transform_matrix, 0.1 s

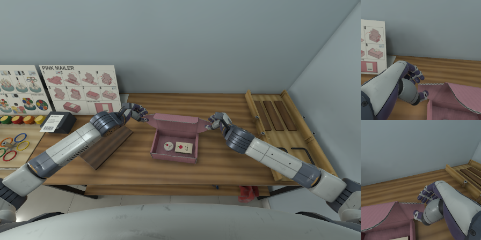R 510 -137 959, 35 54 -76, 84 -53 0, 28, tips 15 25 124, 21 69 125, 4 69 125, -13 69 122, -28 71 109. L 551 170 959, 20 -61 -77, -95 -31 0, 29, tips 15 -25 124, 21 -69 126, 4 -69 125, -13 -69 122, -27 -72 109. Base. Head 0 54. Camera 123 0 1526, 58 0 -81, 0 -100 0
right matrix: 0.408 0.845 0.346 0.510 0.646 -0.535 0.544 -0.137 0.645 0.001 -0.764 0.959; gripper: 0.028; thumb: 0.015 0.025 0.124; index: 0.021 0.069 0.125; middle: 0.004 0.069 0.125; ring: -0.013 0.069 0.122; little: -0.028 0.071 0.109
left matrix: 0.235 -0.952 0.195 0.551 -0.729 -0.305 -0.613 0.170 0.643 0.001 -0.766 0.959; gripper: 0.029; thumb: 0.015 -0.025 0.124; index: 0.021 -0.069 0.126; middle: 0.004 -0.069 0.125; ring: -0.013 -0.069 0.122; little: -0.027 -0.072 0.109
base: 0.000 0.000 0.000
head: -0.001 0.951

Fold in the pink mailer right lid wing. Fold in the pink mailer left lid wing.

right matrix: 0.408 0.844 0.347 0.510 0.646 -0.536 0.544 -0.136 0.645 0.002 -0.764 0.958; middle: 0.004 0.068 0.125
left matrix: 0.234 -0.952 0.197 0.551 -0.729 -0.306 -0.612 0.168 0.643 0.000 -0.766 0.958; thumb: 0.015 -0.026 0.124; index: 0.021 -0.069 0.125; ring: -0.013 -0.070 0.122
head: -0.004 0.950
